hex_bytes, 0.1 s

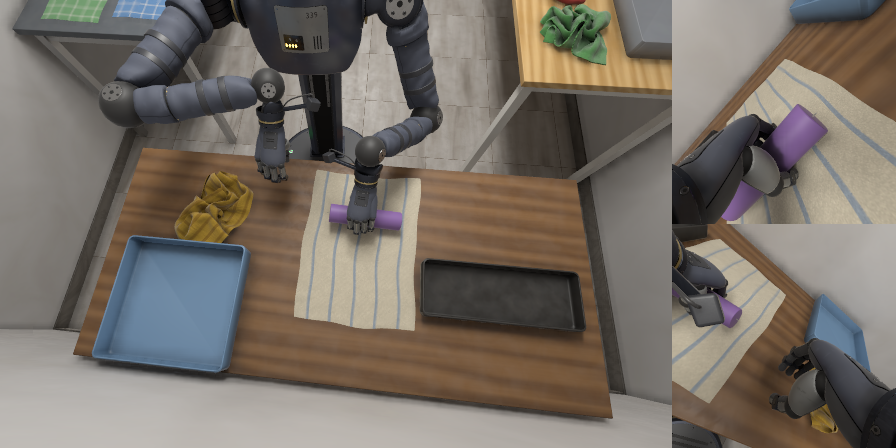R -163 762 422, 1 100 7, -13 7 -99, 36, tips 15 21 125, 21 72 125, 4 72 125, -12 73 122, -27 75 109. L 32 860 305, 5 100 -3, 23 2 97, 29, tips 16 -22 123, 20 -68 124, 4 -66 123, -12 -67 121, -27 -74 109. Base. Camera 877, -3 95 32, 100 3 0

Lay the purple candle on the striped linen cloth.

800800800800800800A088008008008008008008008008008008008008008008008008008008008008003C87FF8697FD8087987F68007BF80580679A8038007D2800800800800
